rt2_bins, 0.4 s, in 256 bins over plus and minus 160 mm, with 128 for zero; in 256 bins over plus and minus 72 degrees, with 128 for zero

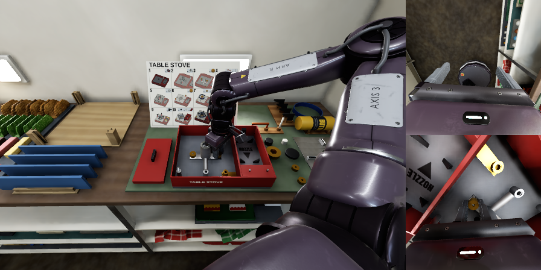R 426 -345 46, 0 0 -100, -20 98 0, 23. L 354 448 162, 0 0 -100, 71 -71 0, 110. Base. Head -36 43. Camera 122 -48 538, 59 -43 -68, -59 -81 0

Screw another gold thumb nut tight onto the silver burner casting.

0 128 128 128 129 128 125 166 128 128 128 128 128 128 0 128 128 128 128 128
